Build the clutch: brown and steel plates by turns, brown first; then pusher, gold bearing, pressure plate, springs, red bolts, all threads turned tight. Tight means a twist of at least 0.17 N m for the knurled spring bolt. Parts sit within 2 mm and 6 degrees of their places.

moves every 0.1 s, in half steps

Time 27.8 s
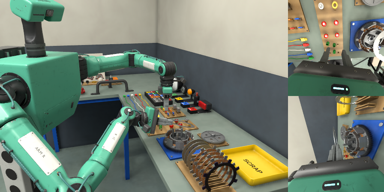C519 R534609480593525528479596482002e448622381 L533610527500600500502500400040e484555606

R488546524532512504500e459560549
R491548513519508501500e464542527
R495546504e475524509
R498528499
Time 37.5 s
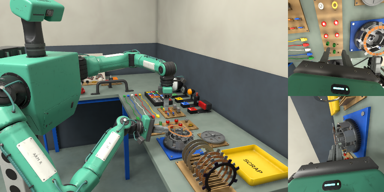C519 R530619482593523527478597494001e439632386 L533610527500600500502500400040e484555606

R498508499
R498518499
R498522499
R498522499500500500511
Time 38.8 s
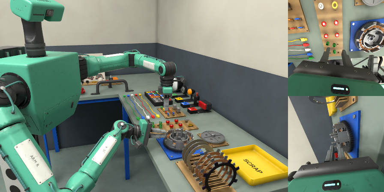C519 R526623480593523528478597491012e435633383 L533610527500600500502500400040e484555606

R486484463470488496500
R498484457459484495500e533438433
R504482455453482494500e540424429
R504482455450482493500e535420432
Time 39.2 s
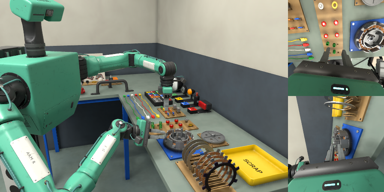C519 R525620471591529530484591461012e441621369 L533610527500600500502500400040e484555606

R504484455452480492500e529420438
R506484455453480494500e525418441
R510486454453482494500e524416450
R515488456453482494500e521416457
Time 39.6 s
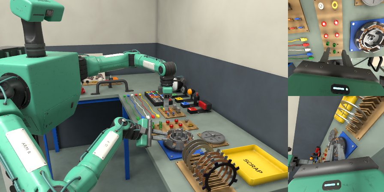C519 R527617461588536532497571429012e446604356 L533610527500600500502500400040e484555606

R518494460453482494500e520422466
R522498461453482494500e519422472
R526500460453482494500e518422476
R526498460453480494500
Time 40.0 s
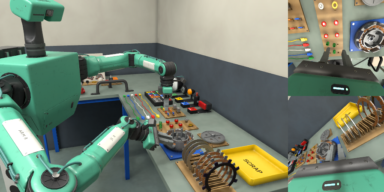C519 R532617453585543530511541409012e450586350 L533610527500600500502500400040e483555606

R524500460451480495500
R525500462455482494500
R521500469461486494500e512446497
R514500477470490496500e510456499
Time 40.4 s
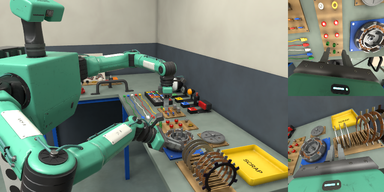C519 R538617444583549525525507404012e452572347 L533610527500600500502500400040e483555606

R505498488485494498500e507474502
Re502492501
hold
R498498499
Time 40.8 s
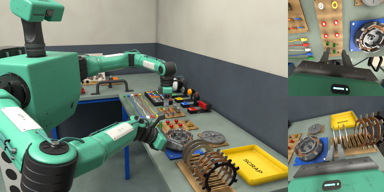C519 R539617443583550524528500404012e453569347 L533610527500600500502500400040e483555606

R500500500
R511506503
R521512507
R523514508
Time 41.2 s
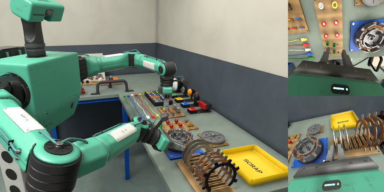C519 R542620444583550524528500404012e454570349 L533610527500600500502500400040e483555606

R522514506
R514508505
R502500499500500500500
hold
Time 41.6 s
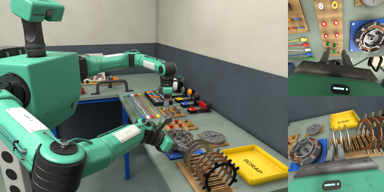C519 R545621445583550524528500404012e456572351 L533610527500600500502500400040e483555606

R496496499500500500488
R498498499
hold
hold
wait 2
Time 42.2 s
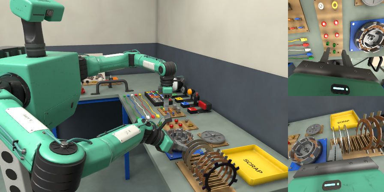C519 R545621445583551524528501404002e456572351 L533610527500600500502500400040e483555606

R498472499
R498442499e506456498
R496416501
R493406504504502501500
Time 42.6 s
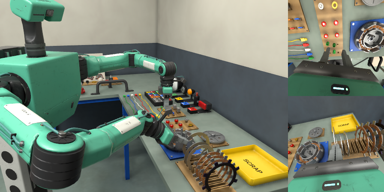C519 R545610445583551524528501404002e456564350 L533610527500600500502500400040e483555606

R490428517521508502500
R486460531538516504500e504524507
R485484537547520506500
R485496542552518507500
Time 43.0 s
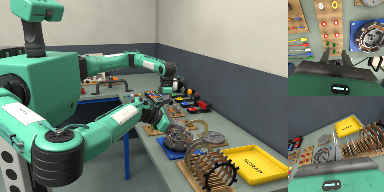C519 R543600451584547527517525405002e457566351 L533610527500600500502500400040e483555606

R483502542552518507500
R483502542551520505500e501576527
R483504542549520505500e499580534
R481508545549520505500e496586538
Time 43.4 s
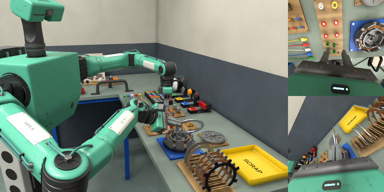C519 R540601461586540532501560420002e457584357 L533610527500600500502500400040e483555606

R483512542551520505500
R483514544551520505500
R481518545550520507500
R481518545550520507500e479588560
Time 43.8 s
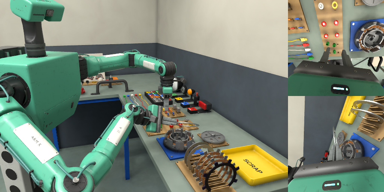C519 R536605471589532531487586450002e454604368 L533610527500600500502500400040e483555606

R483518544551520505500e474586563
R483522544549518505500e467584567
R483534538541516505500e461576563
R487544528532512502500e460564550
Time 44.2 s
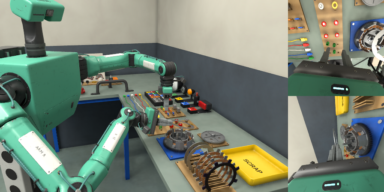C519 R533610481593525528478596486002e447622382 L533610527500600500502500400040e484555606

R492550515519506501500
R495546504506502500500e467536517
R498526499e480520510
hold
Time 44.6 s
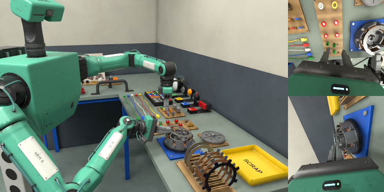C519 R533620483593523527477597494002e440631387 L533610527500600500502500400040e484555606

hold
hold
R498508499
R498518499499500498500
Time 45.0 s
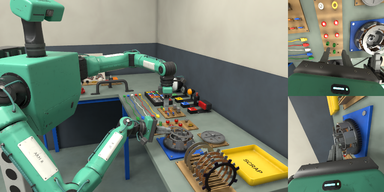C519 R533621483593523528477597494002e440631387 L533610527500600500502500400040e484555606

R498522499
R498518499499500498510
R498510499
hold
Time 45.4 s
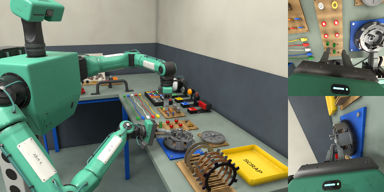C519 R533625483593523527478597494012e438633388 L533610527500600500502500400040e484555606

hold
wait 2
R488496495
R476492490e497498488
R471488479493498498500e498490469
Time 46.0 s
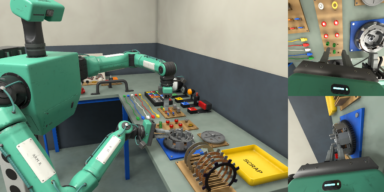C519 R530624482593523527478597494012e437633386 L533610527500600500502500400040e484555606

R473484462482494497500e501480452
R486482442469490494500e511458428
R501482429458486491500e522436413
R508480423452484490500e520422407
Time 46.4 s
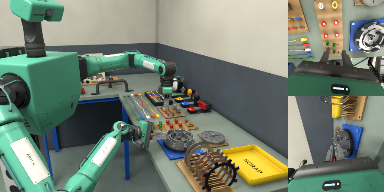C519 R528621470593525529484594471012e438625371 L533610527500600500502500400040e484555606

R507480421452484490500e515418411
R505480422452486490500e508416415
R506482424454486490500e503414422
R510484425454484490500
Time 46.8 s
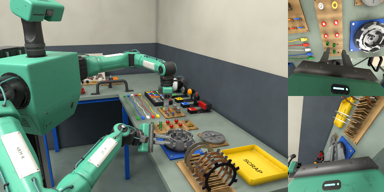C519 R529617454591529530496578437012e440606352 L533610527500600500502500400040e484555606

R516488423452484490500
R521492426452484490500
R524496429452484490500e496420455
R526498429452486490500e496422462
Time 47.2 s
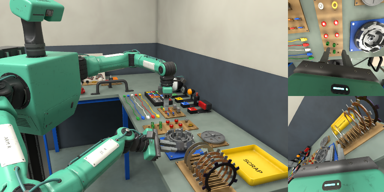C519 R534616437589533530510549413012e438589340 L533610527500600500502500400040e483555606

R528498428454486490500e493428467
R528498430454484492500
R527498432454484492500
R521498442461488492500
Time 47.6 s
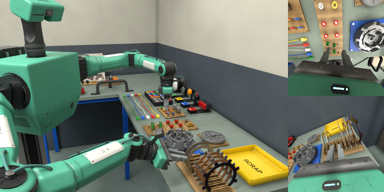C519 R540616421588538528524514404012e436574334 L533610527500600500502500400040e483555606

R513498457471492493500
R506498478484496496500
hold
hold
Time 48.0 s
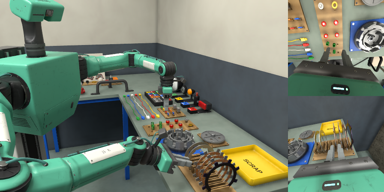C519 R543616415589539526528500404012e435570332 L533610527500600500502500400040e483555606

hold
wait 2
R499498502
hold
hold
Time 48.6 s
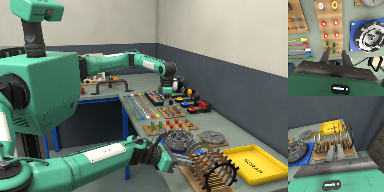C519 R543616416589539526528500404012e435570333 L533610527500600500502500400040e483555606

hold
R509504504
R522510506
R529512509e526502520
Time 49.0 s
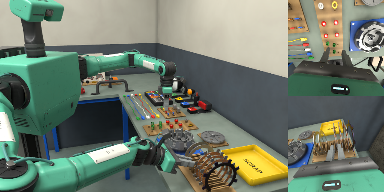C519 R545618417589539526528500404012e437571334 L533610527500600500502500400040e483555606

R527512507
R514506505
hold
hold
